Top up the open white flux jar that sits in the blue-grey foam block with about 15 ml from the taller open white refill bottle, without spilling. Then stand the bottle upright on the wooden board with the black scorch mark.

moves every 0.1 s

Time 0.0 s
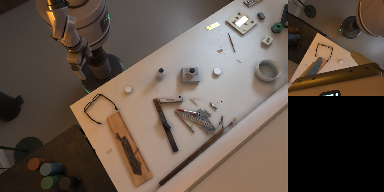C571 R434701356500600500515500599110e423572407

R500500500500500500460
R505502502500499501460
R514504506500497502460
R524507510501496503500
R532510514501494504500
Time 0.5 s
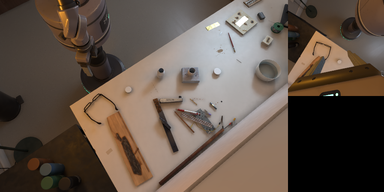C571 R442703360496600500510500599078e427573407

R538513516501492505477
R543514517500491506500
R545515518500491506500
R545515518500491506500
R545515518500490507500
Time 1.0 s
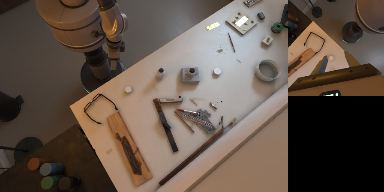C571 R466711369482598498493500600066e446579407

R545516518500489507500
R545517517499489507500
R544516516499489507500
R544517516498488507500
R544518515498487508500
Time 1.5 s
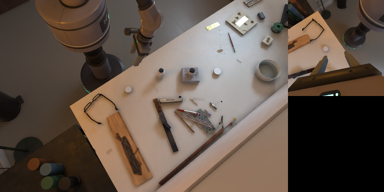C571 R490720379468594490471500596066e468592411

R543517514497487508500
R541517513496487508500
R538517512496486508500
R536517510496486508500
R533517508495486508500
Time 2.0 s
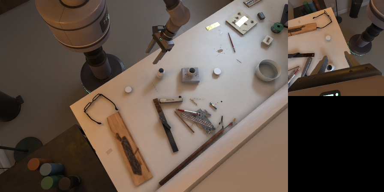C571 R511729385456586474448499586066e487612421

R530516506494486508500
R527515505493486508500
R525515503492485508500
R522515501492485507500
R518514500492485507500
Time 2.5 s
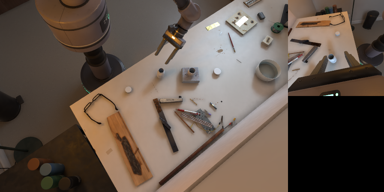C571 R525737387453574451427499569066e497633431

R514513498491485507500
R511513496491484506500
R508512495492486505500
R504509495493489504500
R502506496494491503500
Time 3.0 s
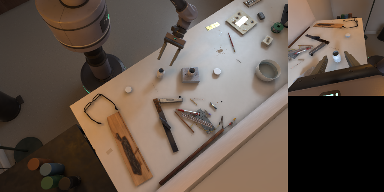C571 R529743386460561431413500549066e500646439

R501504497496494502500
R500503498497496501500
hold
hold
hold
hold
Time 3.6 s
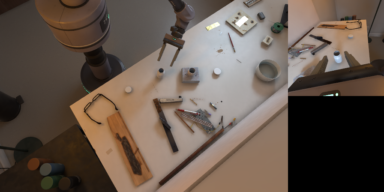C571 R530744385463557427411500545066e500647440

R498509498
R496519496
R493525489
R491528483
R491526483
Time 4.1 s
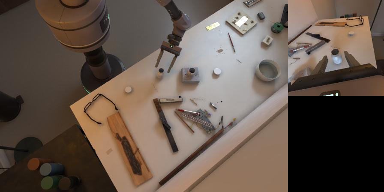C571 R526756379463557427411500545066e499656437

R492520486
R495513490
R497508494
R498505496
hold
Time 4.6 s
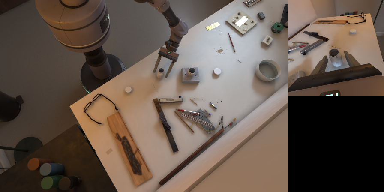C571 R524761375463557427411500545066e498662434

hold
R500500500
hold
hold
R500500500500500500471
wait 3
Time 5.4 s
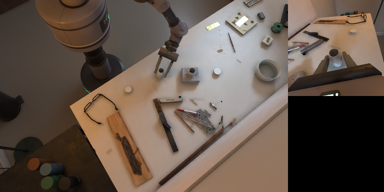C571 R524761375463557427411500545042e498662434

hold
hold
R500497500
R500491500500500500494
R501486500500499500500
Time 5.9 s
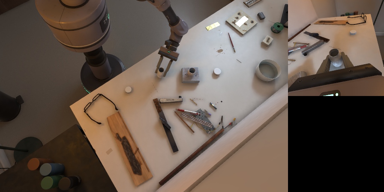C571 R524759375464558427410500545041e498660434

R502482500500497501500
R505475501500495501500
R509466503500492500500
R517462505500490500500
R528464509500490501500
